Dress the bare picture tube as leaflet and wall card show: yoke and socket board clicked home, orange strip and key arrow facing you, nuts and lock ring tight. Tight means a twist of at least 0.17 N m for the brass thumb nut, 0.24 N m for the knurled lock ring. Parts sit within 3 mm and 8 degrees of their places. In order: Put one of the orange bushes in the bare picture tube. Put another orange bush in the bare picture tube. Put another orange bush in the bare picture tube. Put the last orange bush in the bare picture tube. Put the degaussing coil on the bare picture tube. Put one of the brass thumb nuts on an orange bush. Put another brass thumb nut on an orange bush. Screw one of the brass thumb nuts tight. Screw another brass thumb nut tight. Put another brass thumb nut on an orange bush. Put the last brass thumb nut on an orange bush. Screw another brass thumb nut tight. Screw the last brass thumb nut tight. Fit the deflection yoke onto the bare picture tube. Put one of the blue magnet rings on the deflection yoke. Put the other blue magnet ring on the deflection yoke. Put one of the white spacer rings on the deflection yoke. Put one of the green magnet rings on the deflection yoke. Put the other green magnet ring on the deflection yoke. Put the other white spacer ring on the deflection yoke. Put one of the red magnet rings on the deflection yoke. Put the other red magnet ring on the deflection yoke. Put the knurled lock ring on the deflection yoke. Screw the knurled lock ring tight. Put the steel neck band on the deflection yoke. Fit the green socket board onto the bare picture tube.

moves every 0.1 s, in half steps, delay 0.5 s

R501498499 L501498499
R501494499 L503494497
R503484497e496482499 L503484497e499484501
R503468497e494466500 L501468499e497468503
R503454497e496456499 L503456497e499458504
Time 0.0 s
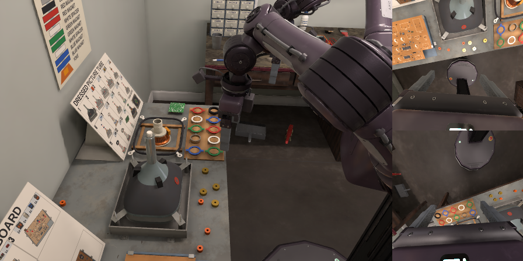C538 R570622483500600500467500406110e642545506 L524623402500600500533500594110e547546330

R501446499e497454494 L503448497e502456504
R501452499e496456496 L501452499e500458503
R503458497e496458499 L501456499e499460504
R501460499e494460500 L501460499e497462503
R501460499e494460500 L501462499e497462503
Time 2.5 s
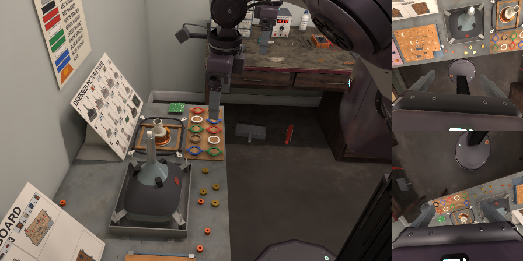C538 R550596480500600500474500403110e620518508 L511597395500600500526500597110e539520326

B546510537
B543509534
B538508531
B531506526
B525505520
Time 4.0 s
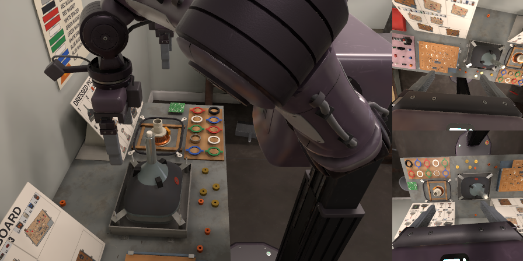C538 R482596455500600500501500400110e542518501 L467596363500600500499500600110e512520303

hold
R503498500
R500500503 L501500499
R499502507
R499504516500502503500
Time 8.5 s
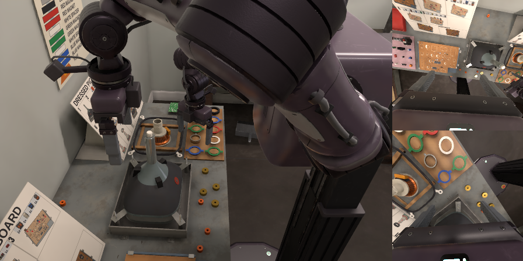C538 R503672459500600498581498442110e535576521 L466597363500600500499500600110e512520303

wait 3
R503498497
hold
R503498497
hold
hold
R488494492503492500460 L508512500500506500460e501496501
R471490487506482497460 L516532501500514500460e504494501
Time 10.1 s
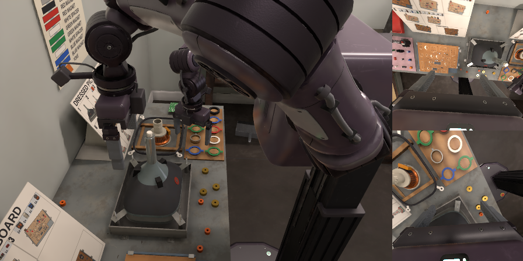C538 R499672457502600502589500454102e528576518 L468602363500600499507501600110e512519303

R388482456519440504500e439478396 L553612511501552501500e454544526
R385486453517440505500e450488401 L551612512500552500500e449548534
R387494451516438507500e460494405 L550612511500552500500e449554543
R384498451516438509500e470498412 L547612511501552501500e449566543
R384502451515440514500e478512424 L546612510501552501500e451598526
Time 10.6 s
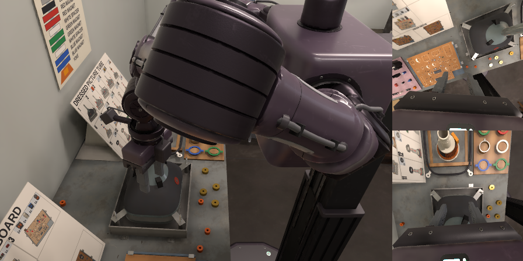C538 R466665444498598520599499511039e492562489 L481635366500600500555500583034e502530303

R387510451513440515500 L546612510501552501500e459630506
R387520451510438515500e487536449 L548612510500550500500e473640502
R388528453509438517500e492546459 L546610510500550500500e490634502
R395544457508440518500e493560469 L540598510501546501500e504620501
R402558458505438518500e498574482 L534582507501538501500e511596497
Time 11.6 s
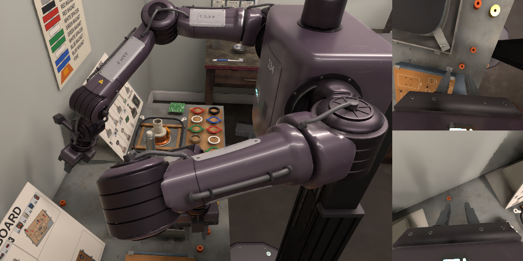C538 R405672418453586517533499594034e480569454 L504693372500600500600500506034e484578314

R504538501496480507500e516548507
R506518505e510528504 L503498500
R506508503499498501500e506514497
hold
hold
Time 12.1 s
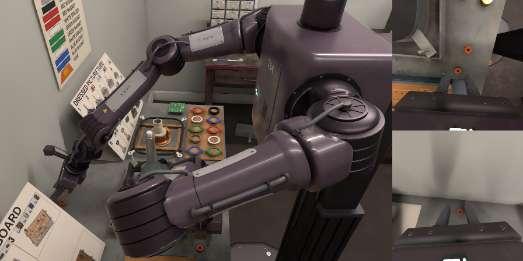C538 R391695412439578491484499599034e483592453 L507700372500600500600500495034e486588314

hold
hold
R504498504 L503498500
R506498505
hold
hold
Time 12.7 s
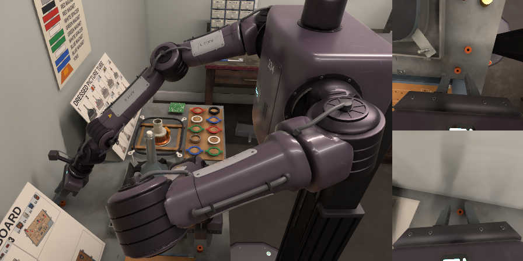C538 R391698412437577486478500598034e485598454 L507700372500600500600500495034e486588314

hold
R503506503 L503508503
R504516507 L502516504
R506524505 L502518504
R506528503 L501518501e508522497
R503526500 L503522500e511526491
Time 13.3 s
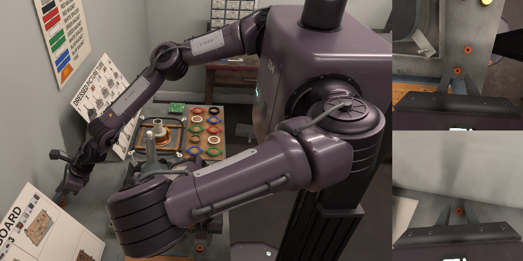C538 R391698413437577486478500598034e485597455 L507700372500600500600500495034e486588314

R503522500 L503524497e511526494
R504510501 L501520499e507518498
R504500501 L500514500e503508500
Le501504501
hold
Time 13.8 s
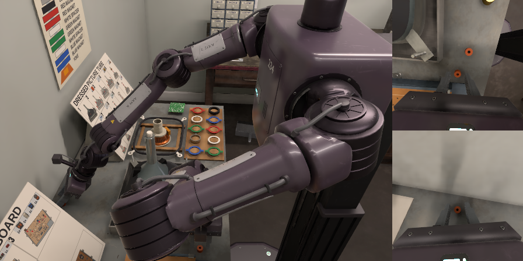C538 R391705414437577486478500598034e487602452 L507705373500600500600500495034e487592315

hold
R503496500500500500479 L503500500500500500478
L503500500
hold
hold
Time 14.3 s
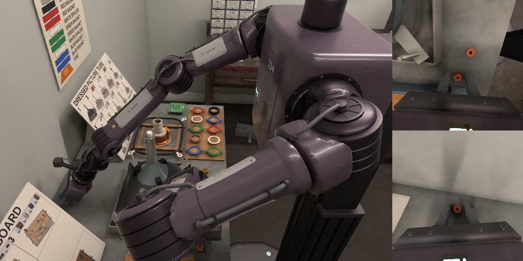C538 R391707413437577486478500598034e488605449 L507709373500600500600500495034e489596314

hold
hold
hold
L500498500499500501494
R504496501500500500494
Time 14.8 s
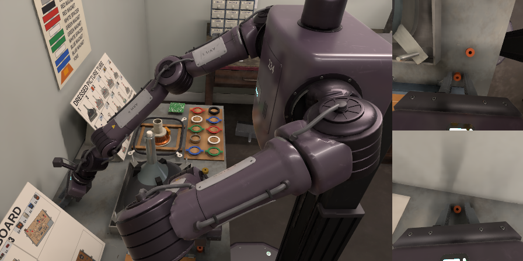C538 R391707413437577486478500598026e488605449 L507709373500600500600500495017e489596314

hold
hold
L503500500
hold
hold
L503500500
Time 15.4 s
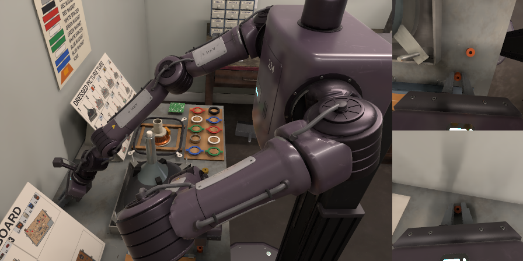C538 R391707413438577486478500598017e488605449 L507709373500600500600500495017e489596315

hold
R506496500
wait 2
R501484501 L501488499
R507472504 L497474500
R523462516500498500500 L480462506500504500500
R543454530500494500500e496458595 L459454514500508500500
R562450545500490500500e508452614 L434452521500510500500
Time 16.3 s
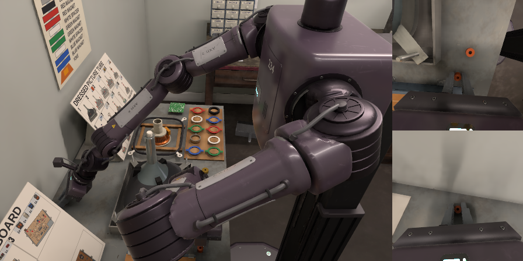C538 R391707413438577486478500598017e488605449 L507709373500600500600500495017e489596315

R580450555500488500500e518444613 L415450527500510500500
R593454565500488500500 L402450529500510500500
R598456568500488500500e553462616 L395452527500512500500
R603460569499486499500 L391456529500512500500
R601460570499486499500e583474605 L389456530500512503500e487466543
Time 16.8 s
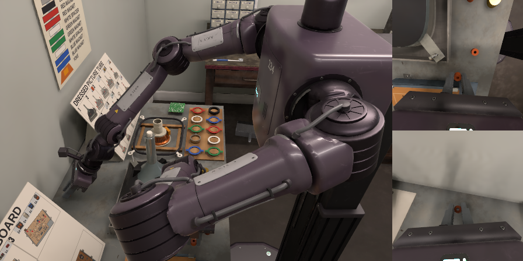C538 R400697419438577484474499597017e486594470 L498699375500600500600500490017e486589314

R601464570500486500500e594480593 L392460530500512503500e487470549
R598470568500488500500e602488582 L396466526500512500500e492482553
R587478557500490500500e597492563 L409476521500510500500e493488554
R572486546500490500500 L426484518501508501500
R549496532500492500500 L448494512501506501500
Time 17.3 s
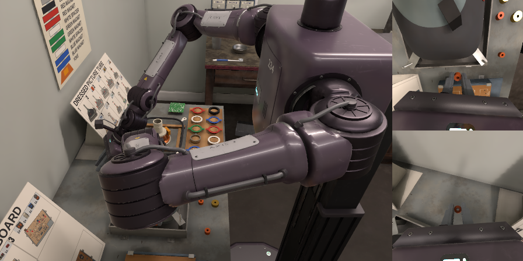C538 R426685438440577477463500593017e503582502 L468686384500600500598500479017e483578322

R532506519 L470504505501504501500
R516506509 L489506500
L499502499
hold
hold
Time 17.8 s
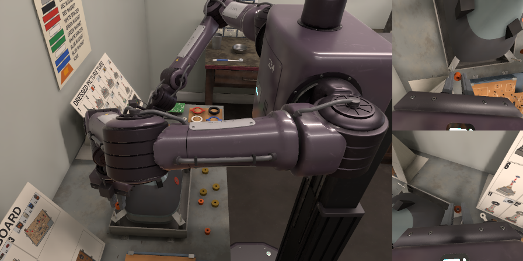C538 R447679453443576471455500589017e527578518 L445680390501600500596500471017e481575335

hold
hold
R500500497
L501498496
R501500496
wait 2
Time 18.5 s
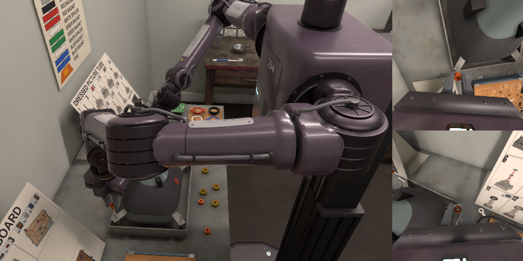C538 R449680454443577471454500589017e528578518 L443681390500600500595500470017e481576336

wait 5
R501498499
R494502495 L503506500
R490506490 L504514501
R487508488 L503520500
R488508489 L503522497
R494512495 L503526497
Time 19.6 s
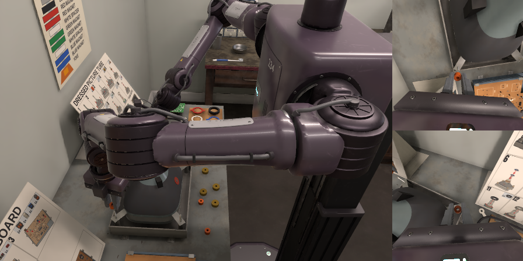C538 R449681454443577471454500589017e528579518 L443681390500600500595500470017e481576336

R500516497 L504528498
R501522499 L504530498
R503526500 L501530499
R503526497 L501524499
R501524499 L501514499
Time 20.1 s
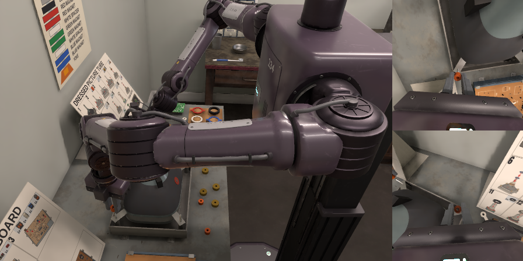C538 R445683452443577471454500589017e523580516 L443686390500600500595500470017e481580338

R501518499 L503506497
R503512500500500500513 L504502498500500500513
R503506500
L503498497
hold
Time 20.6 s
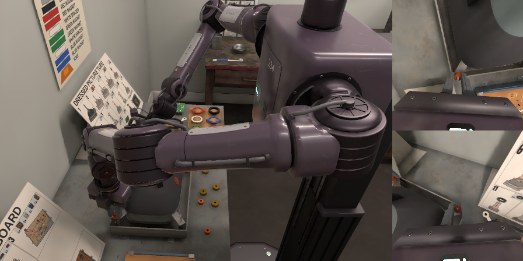C538 R445690452443577471454500589017e520584514 L443694391500600500595500470017e482584340

hold
hold
hold
hold
R503492497 L503492497
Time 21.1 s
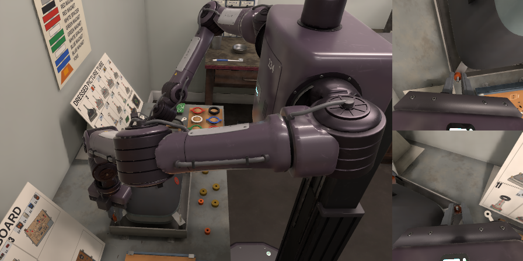C538 R445693452443577471454500589022e519585513 L443695391500600500595500470017e482585341

R503486497 L503486497
R501476499 L501478499
R501466499501502499504 L506468500500502500504
R507448498503518494500 L513450498500506500500
R518436495504536490500 L525440496500510500500e495454479
R539432490505546486500 L547442494500514500500
R559438487505550483500 L568450495500514500500
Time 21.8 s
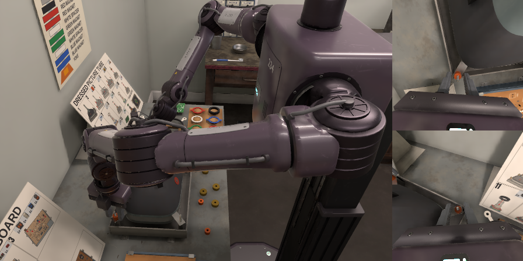C538 R445692452443577471454500589030e520584514 L443693390500600500595500470030e482584340

R569448485504552481500 L575460496500514500500
R573468483502550483500 L575476496500514500500
R574482482501546484500 L573488495500514500500
R577490479498546484500 L575494496499514499500
R583500476498550484500 L581502496500514497500
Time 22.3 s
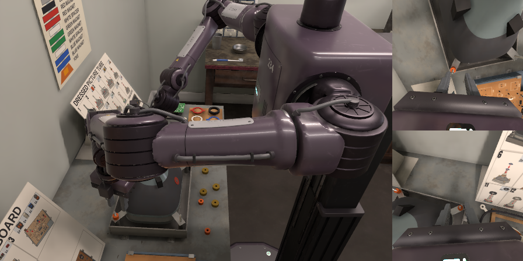C538 R451676451445582489481501598034e523578516 L451679390500600500592500461034e481572331

R588510473497552483500e418522429 L586510496501514499500e500504494
R592516469494554483500e415490418 L590520494500516500500e500508503
R605528464491564480500e415474407 L599534494500518500500e499522510
R612540460488572481500e428482408 L606550492500520500500
R612552454484574482500e446492414 L603562495500520500500
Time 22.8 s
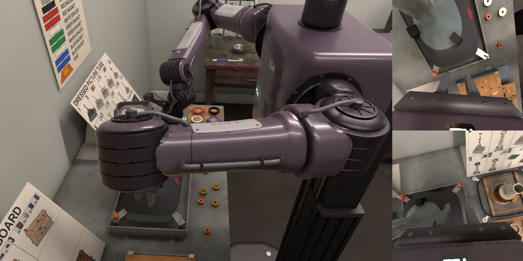C538 R472669446458590510526501597034e508582506 L472674389500600500586500449034e482570325

R599564447482572484500e468522440 L589568496500520500500
R582576439480572487500e493560469 L571566498500518500500
R553580435477570489500e517578497 L550556500500512500500
R515572437479562494500e523566508 L531538499500508500500
R487554447483548498500 L517522499501506499500
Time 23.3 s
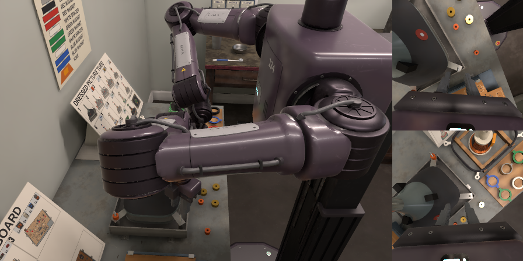C538 R496676437480596519571501570034e491579488 L495683388500600500578500437034e482575327

R478532463487532499500 L508510497
R482516481493518499500 L504502498500500500500
R491504492497508500500
hold
hold
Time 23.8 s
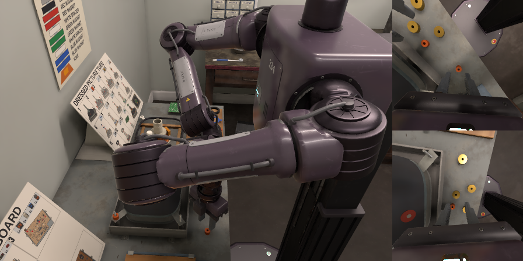C538 R512697420499600505600500508034e491595479 L513699388500600500567500426034e483588334

L501498499
R504504498 L501502499
R504512498 L500510500
R504516498 L500518500
R501518499 L500526500
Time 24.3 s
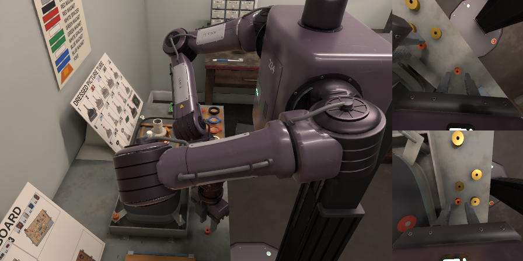C538 R508700416500600500600500495034e492597480 L513700388500600500567500426034e483589334

R501520499 L501530499e510530493
R501522499 L501528499e511534485
R501522499 L501522499e508524488
R503516500
R503510500
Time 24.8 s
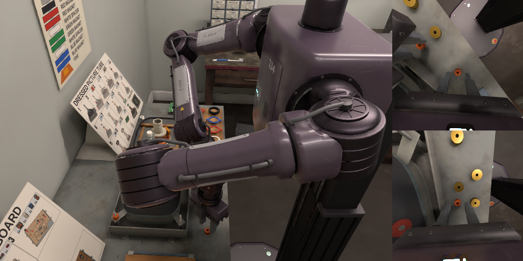C538 R509703416500600500600500495034e492599479 L513704388500600500567500426034e484591335

hold
R501500499
R501500499500500500479 L501500499500500500479
hold
hold
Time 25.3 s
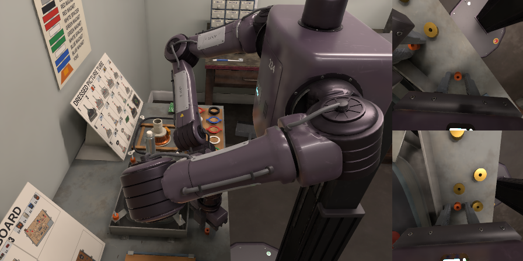C538 R509709416500600500600500495034e493601479 L513709388500600500567500426034e485596333

R500498500
hold
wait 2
L503498500501500501494
R501498499500500500495
L501500499
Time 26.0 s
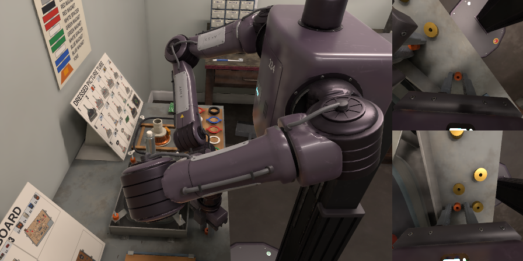C538 R509709416500600500600500495017e493601479 L513709388500600500567500426017e485596333

hold
hold
hold
hold
hold
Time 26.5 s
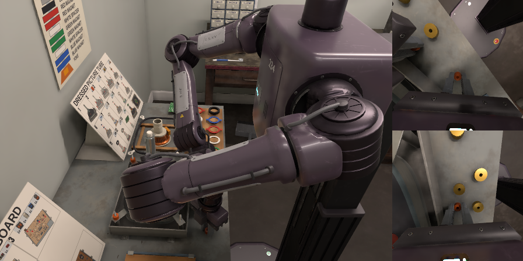C538 R509709416500600500600500495016e493601479 L513709388500600500567501426017e485596333

L500500500
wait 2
R503488500 L501488499
R500474503 L499472499
R495454517500506500500 L486448500
R487438537500512500500 L470428500
R475428562500516500500e521438571 L452414499499500499500
R470426582500518500500e538428588 L438410499
R468430590500520500500 L436422501
R467438587500518500500 L443444499
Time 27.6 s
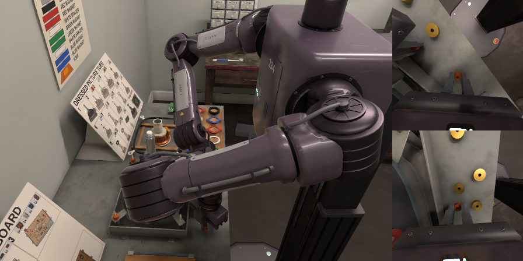C538 R508705417500600500600500495016e493598482 L512705388500600500567501426017e484593331

R471454577503514500500 L460472498
R476470560503512500500 L477494498
R483488539500510500500 L490502496
R491502522500506500500
R497504509
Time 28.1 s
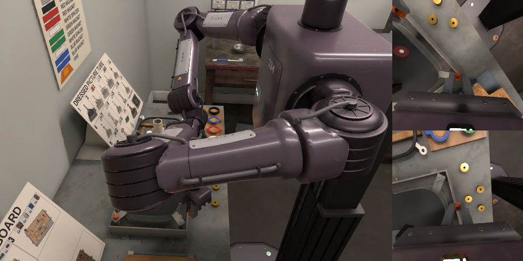C538 R501687434500600500598500480016e502584500 L498684388500600500567500426017e482579326

hold
hold
hold
hold
L501500499
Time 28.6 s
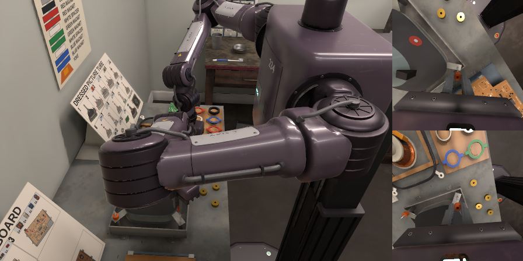C538 R495681450500600500595500470016e515577512 L492681388500600500567500426017e482576324

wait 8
R504508498 L501508499
R506516500 L503516500
R506520500 L503520500
R501520499 L501520499
R501524499 L503524497e500510506
R503530497 L503530497e500512508
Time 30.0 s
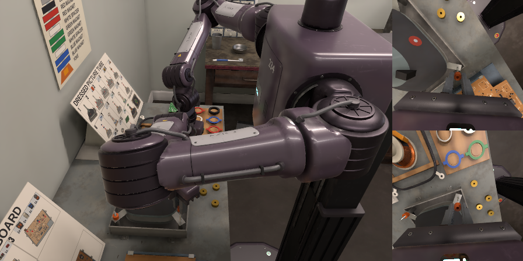C538 R495681449500600500595500470016e515578512 L492681388500600500567500426017e482577324

R501532499 L501532499
R501530499 L501530499
R501522499 L501524499
R503514500500500500514 L503516500501500501513
R501506499e491498495
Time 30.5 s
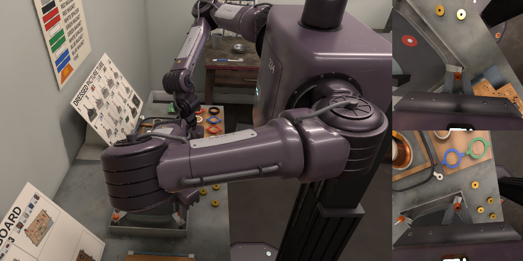C538 R496688450500600500595500470016e514581510 L492688388500600500567500426017e482580326

L503500497
hold
hold
hold
hold
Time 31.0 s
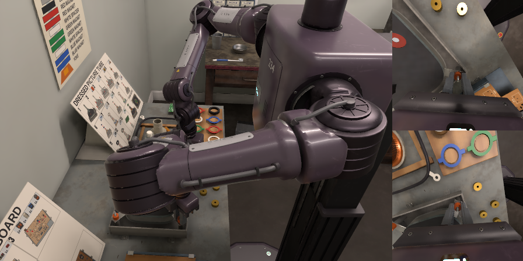C538 R496695450500600500595500470016e512583509 L492695388500600500567500426017e483584327

hold
R503494497 L501494499
R503488497 L501488499
R501476499 L501478499
R501466499501496501500 L501468499500496500500
R501452499501478501500 L501452499500478500500
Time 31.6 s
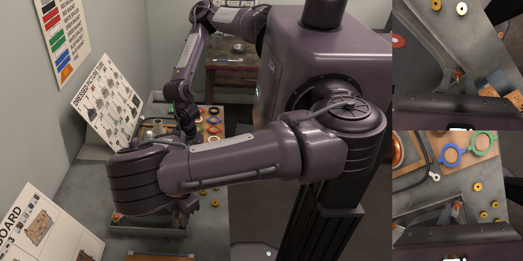C538 R496695450500600500595500470030e512583509 L492695388500600500567500426030e483584327

R503440500500458500500 L503440497500456500500
R501430499500444500500 L501432499500444500500e499470483
R501430499501442499500 L500432497500444500500
R501452499501456499500 L499452499499456499500
R501478499500474500500 L501478499499472499500
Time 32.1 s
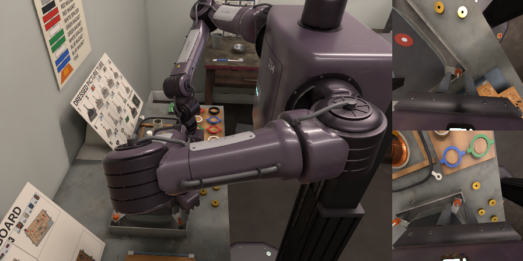C538 R496687450500600500597500477030e514580511 L492687388500600500572500431030e482580325

R501492499500488500500 L501492499500488500500
L501498499
hold
L501500499500500500500
L501498499
